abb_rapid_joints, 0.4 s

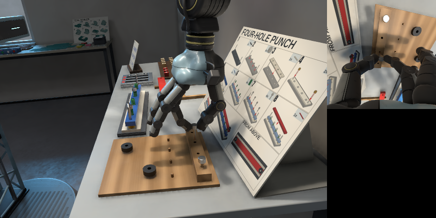R joints -10 74 -54 75 57 64 120, 801 -264 84, -9 -2 -100, -98 -17 10, 11, tips 0 -20 175, 30 100 173, 0 15 178, -30 101 173. Torso joints 590. Base. Camera 768 -801 360, -7 91 -40, 100 4 -8
MoveAbsJ [-9.8,74.2,-54.0,75.1,56.8,64.1,119.5], vmax, fine, tool0;
g_MoveTo 11.2;
Set_thumb [0.0,-19.5,175.4];
Set_index [30.3,99.7,173.4];
Set_middle [0.0,15.0,177.8];
Set_ring [-30.3,101.3,173.2];
Set_torso [590.0];
Set_base [0.0,0.0,0.0];

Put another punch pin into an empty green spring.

MoveAbsJ [-10.5,73.4,-55.6,75.4,56.9,65.8,119.3], vmax, fine, tool0;
g_MoveTo 0.0;
Set_thumb [0.0,-14.3,173.6];
Set_index [30.3,99.8,173.3];
Set_middle [0.0,7.9,175.0];
Set_ring [-30.3,100.9,173.4];
